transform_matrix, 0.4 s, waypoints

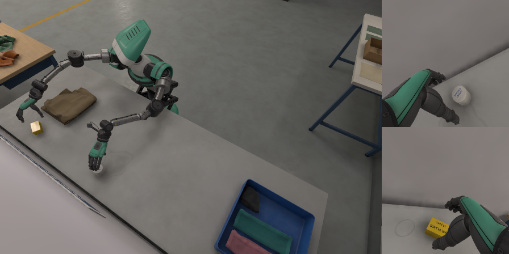R 821 -306 115, 31 19 -93, 88 -44 20, 88, tips 15 -5 124, 22 98 125, 4 99 125, -12 99 122, -27 99 105. L 816 258 109, 21 4 -98, -96 -16 -22, 95, tips 15 8 124, 21 -103 125, 4 -102 125, -13 -102 122, -28 -101 104. Base. Camera 982 913 1161, -51 -25 -82, -51 86 5
right matrix: 0.368 0.876 0.313 0.821 0.878 -0.438 0.191 -0.306 0.305 0.204 -0.930 0.115; gripper: 0.088; thumb: 0.015 -0.005 0.124; index: 0.022 0.098 0.125; middle: 0.004 0.099 0.125; ring: -0.012 0.099 0.122; little: -0.027 0.099 0.105
left matrix: 0.164 -0.963 0.213 0.816 -0.986 -0.160 0.036 0.258 -0.001 -0.216 -0.976 0.109; gripper: 0.095; thumb: 0.015 0.008 0.124; index: 0.021 -0.103 0.125; middle: 0.004 -0.102 0.125; ring: -0.013 -0.102 0.122; little: -0.028 -0.101 0.104
base: 0.000 0.000 0.000

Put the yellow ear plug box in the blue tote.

right matrix: 0.370 0.877 0.308 0.824 0.879 -0.437 0.188 -0.309 0.300 0.201 -0.933 0.106; gripper: 0.087; thumb: 0.015 -0.004 0.124; index: 0.021 0.097 0.125; middle: 0.004 0.098 0.125; ring: -0.012 0.097 0.122; little: -0.027 0.098 0.105
left matrix: 0.164 -0.965 0.205 0.820 -0.986 -0.160 0.038 0.257 -0.004 -0.208 -0.978 0.101; thumb: 0.015 0.008 0.125; index: 0.021 -0.102 0.125; ring: -0.012 -0.102 0.122
